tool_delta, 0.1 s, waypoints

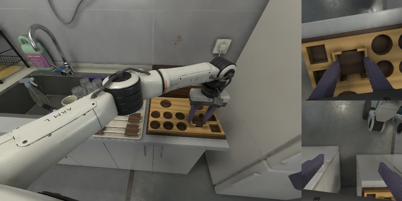R 358 270 37, 0 100 0, -97 0 24, 128. L 215 434 323, 0 100 0, -100 0 8, 55. Base. Camera 1270, 0 69 72, 100 0 0

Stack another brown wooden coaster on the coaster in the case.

R500500500 L500500502501501499511
